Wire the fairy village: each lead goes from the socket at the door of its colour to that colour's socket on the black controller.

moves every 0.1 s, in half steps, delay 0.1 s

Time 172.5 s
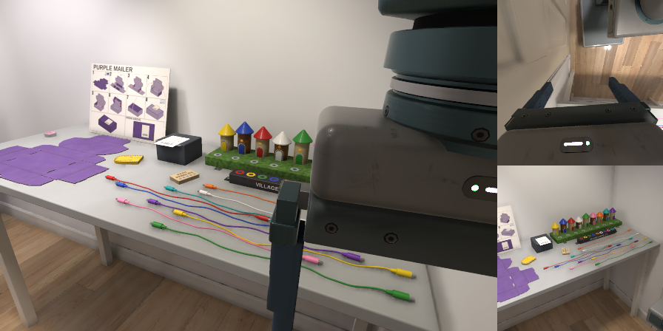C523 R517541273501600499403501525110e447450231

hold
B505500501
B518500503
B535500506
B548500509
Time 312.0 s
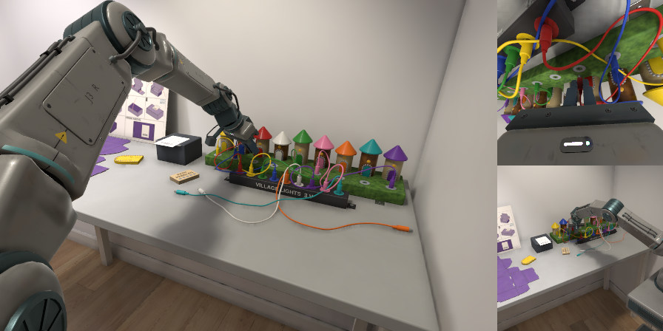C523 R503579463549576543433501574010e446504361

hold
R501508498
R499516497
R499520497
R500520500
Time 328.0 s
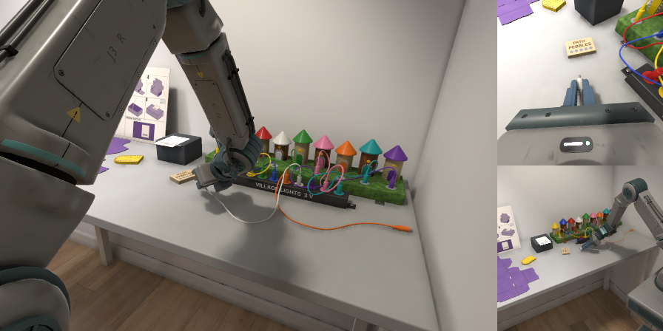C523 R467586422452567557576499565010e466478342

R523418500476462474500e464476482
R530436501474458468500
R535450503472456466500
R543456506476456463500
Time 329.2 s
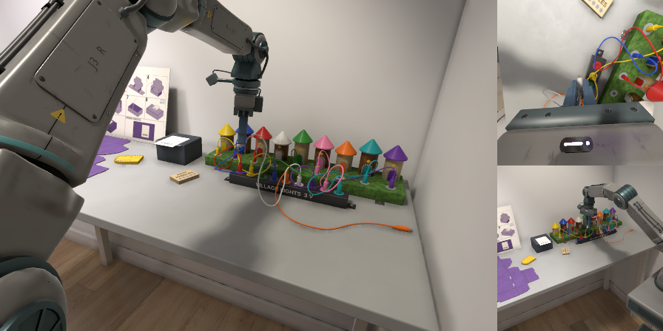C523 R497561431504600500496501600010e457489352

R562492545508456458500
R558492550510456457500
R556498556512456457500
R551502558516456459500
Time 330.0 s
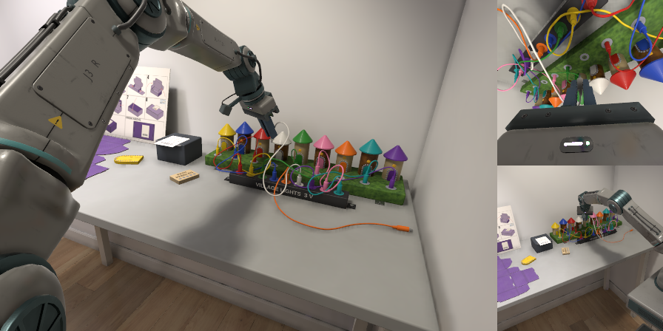C523 R517564452547582534439502579010e452494356

R513588528514482486500
R506574513507492494500
R501546503
hold
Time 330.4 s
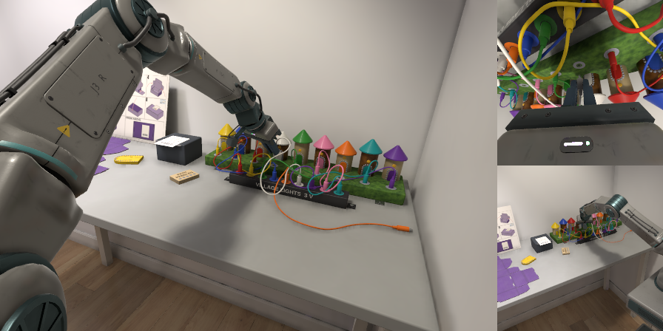C523 R519579456549576543432502574010e451501359

R500504500
hold
hold
R500508500500502500500
R501516498
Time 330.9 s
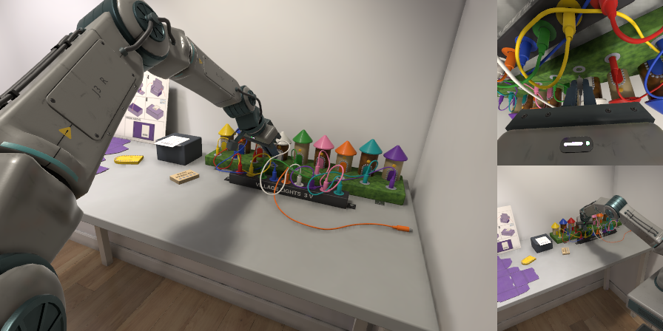C523 R519579456549576543433502574010e451501360

R498520499
R501520498
R501520498
R501524498
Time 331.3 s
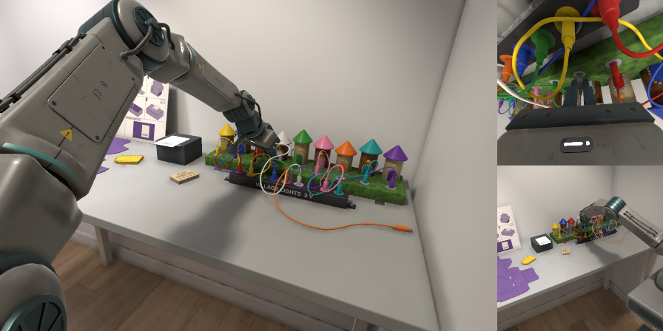C523 R519583456549576543433501574010e451503361

R498528499
R499534497
hold
R499522497
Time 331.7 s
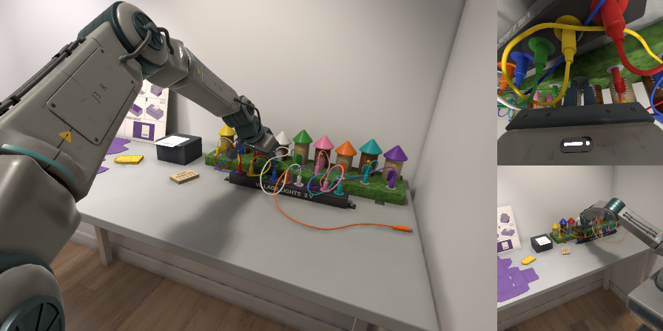C523 R519585456550575544433501574010e450504361

R501510498
R501498498
R501494498
hold
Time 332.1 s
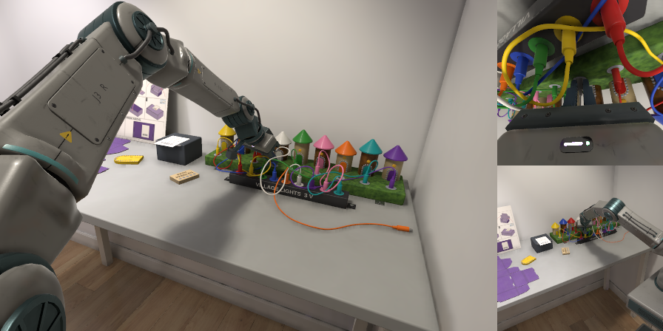C523 R519585456549576543433501574010e451504361

hold
R500498500
hold
hold
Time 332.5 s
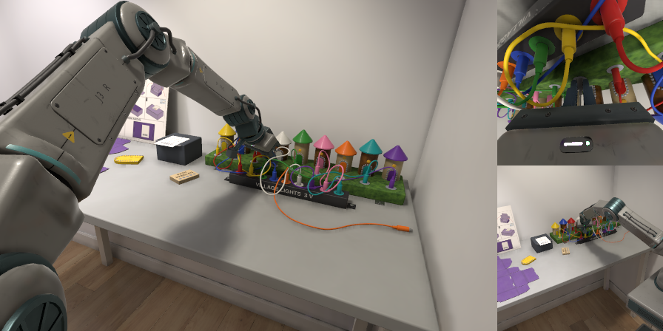C523 R519585456549576542433502574010e451504361

hold
R500500500
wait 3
R500500500500500500512
hold
hold
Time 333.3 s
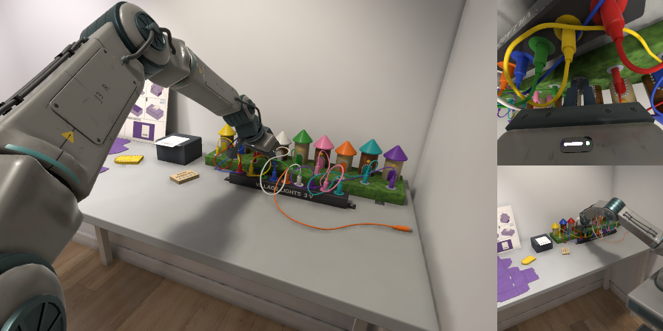C523 R519585456549576542433502574022e451504361

hold
R501500498
R489484489
R475460475
R464430454498492506500
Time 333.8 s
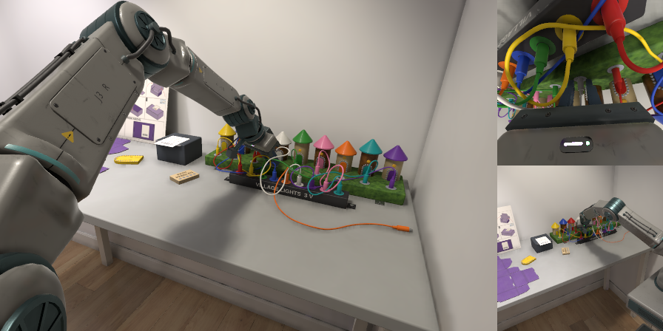C523 R518583455549576542433502574022e449500359

R461412434491482512500
R477416425481468516500
R494436427473456520500
R515458433468448522500
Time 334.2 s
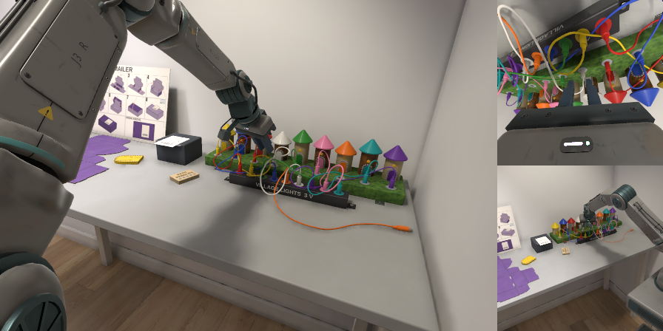C523 R511568442536583542423502563022e457480345

R529468436466444521500
R538476435463444518500
R543484437462444515500
R552492438462446511500
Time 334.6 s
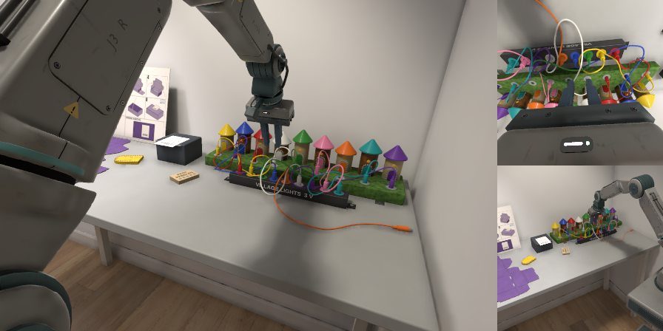C523 R517562429511595529405502531022e476477337

R558496439461446506500
R562498440461446502500
R563500443460446499500
R566504444461446496500
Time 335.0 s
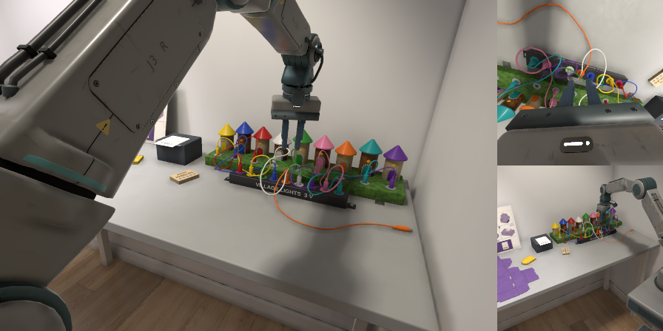C523 R529561417501600504400501493022e487485340

R566506444462446492500
R568508445462448488500
R571510450463448484500
R572514453465448480500
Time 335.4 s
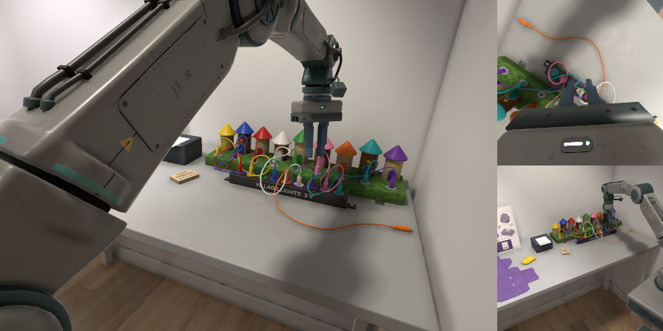C523 R544563405512596476411500454022e491493344

R574516453468446477500
R573518455471446474500
R573522460473446470500
R572528463475446469500
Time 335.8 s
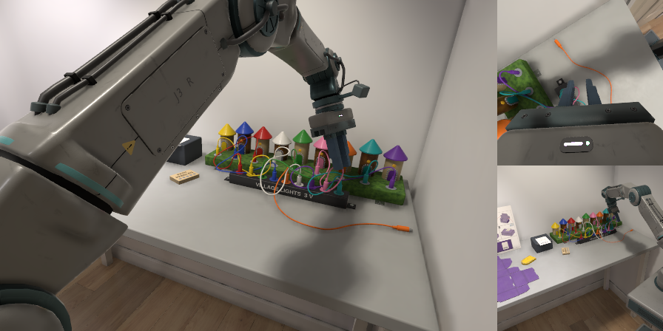C523 R557566397535587466431500428022e489492345

R568534468479446466500
R570546469483448466500
R571562472486450465500
R561576476491462473500
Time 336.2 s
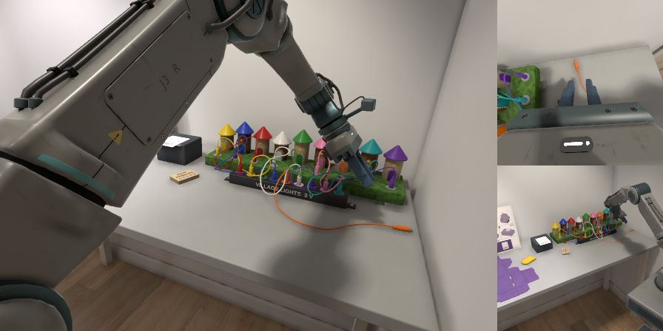C523 R571573390565571472462499408022e485490345

R543580484495478485500
R524558492500492494500
R510530497
R500508500
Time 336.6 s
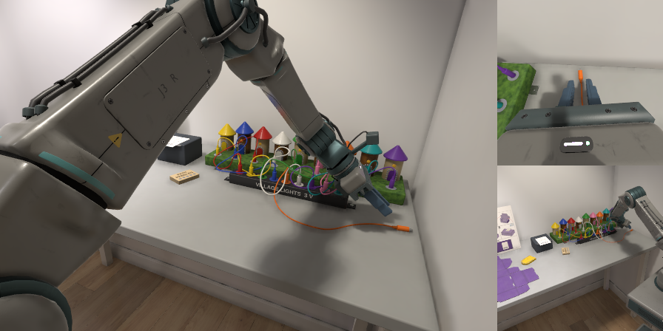C523 R579586387575563480475499403022e485496350

R498500499
hold
hold
R500500500
R504502500
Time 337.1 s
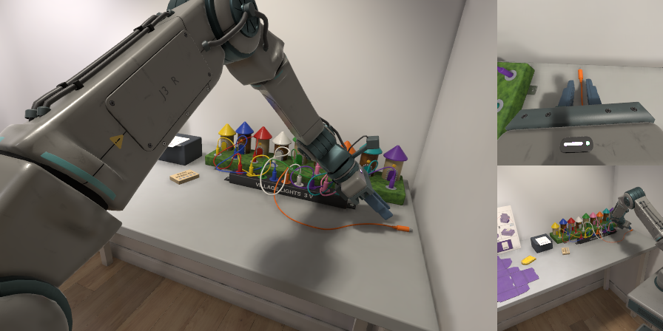C523 R579587387575563480475499403022e485496350

R519512495
R534520490
R544530487
R541532488
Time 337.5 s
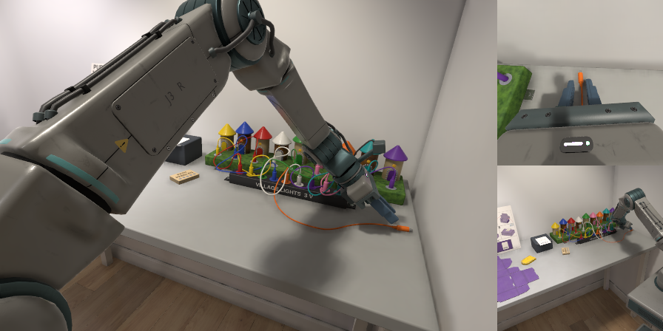C523 R584590386575563480475499403022e488499350

R528528494500500500500
R514520497
R503512499
R500504500500500500478
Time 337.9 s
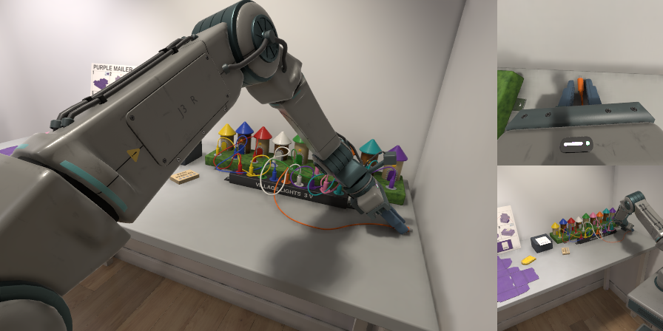C523 R588594385575563480475499403022e491503351

hold
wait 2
R498494499
R498470499
R495440502500504504500
